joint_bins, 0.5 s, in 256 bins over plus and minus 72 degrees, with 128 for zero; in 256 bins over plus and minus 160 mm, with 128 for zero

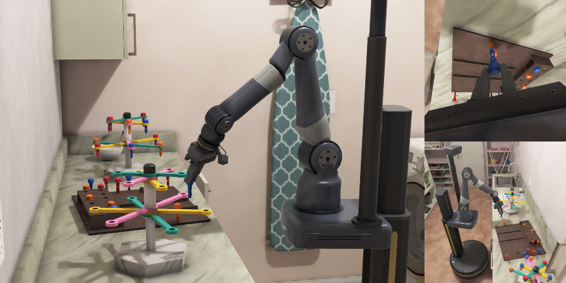R joints -15 18 110 -35 38 73, 470 31 164, 40 -25 -88, 53 85 0, 21. Torso joints 594. Base. Camera 400 1821 633, 0 -98 -19, -100 0 0

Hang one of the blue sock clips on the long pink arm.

104 126 107 138 152 121 0 128 128 128 128
